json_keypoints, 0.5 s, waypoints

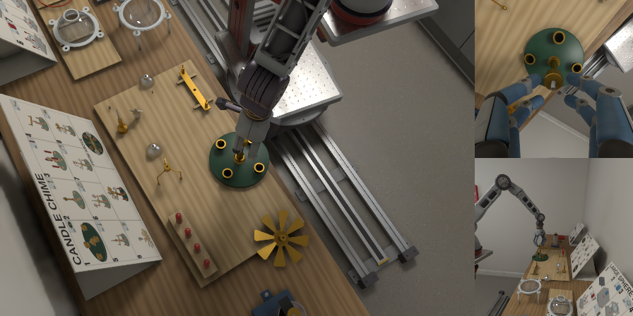R 533 -467 141, 1 0 -100, -73 69 -1, 35, tips 18 -25 146, 18 26 147, -18 23 146, -18 -23 146. Base. Camera 928 -747 1143, -34 22 -92, 39 92 7
{"arm": {"points": [532.4, -466.2, 260.7, 553.1, -485.7, 140.9, 513.1, -447.8, 140.5], "thumb": [18.1, -25.3, 146.3], "index": [18.4, 25.8, 147.0], "middle": [-18.4, 23.5, 146.1], "ring": [-18.4, -23.5, 146.0]}, "base": [0.0, 0.0, 0.000]}

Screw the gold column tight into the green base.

{"arm": {"points": [515.7, -462.3, 260.8, 544.0, -457.7, 141.1, 490.2, -467.9, 140.5], "thumb": [18.1, -25.6, 146.6], "index": [18.4, 25.5, 147.0], "middle": [-18.4, 24.8, 146.3], "ring": [-18.4, -24.6, 146.4]}, "base": [-0.1, 0.0, 0.000]}
